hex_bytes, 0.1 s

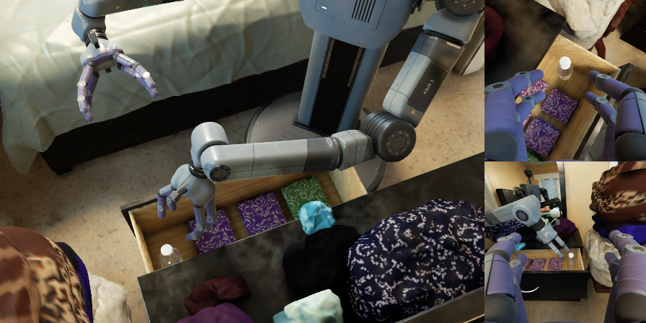R -299 1085 722, 40 7 -91, -92 4 -40, 151, tips 22 -87 176, 22 87 176, -22 87 176, -22 -87 176. L -146 1269 469, -31 87 -39, -77 1 63, 77, tips 22 48 176, 22 -48 176, -22 -48 176, -22 48 176. Camera 1548, 1 89 45, 100 -1 0

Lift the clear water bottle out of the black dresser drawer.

8008008008008008000008008008008008008008008008008008008007F27FB8208048087F27E0800800800800800800800800800800800800
